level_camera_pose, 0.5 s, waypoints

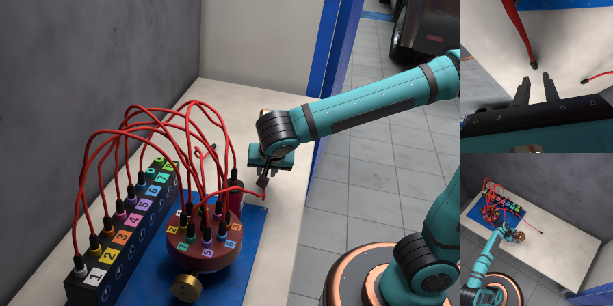R 146 648 875, 3 86 52, -100 0 7, 26. Base. Camera 704, 4 56 83, 100 -7 0
R536662469503586552400500507026 B500500500

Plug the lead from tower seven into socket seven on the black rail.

R536670469503586552400500507024
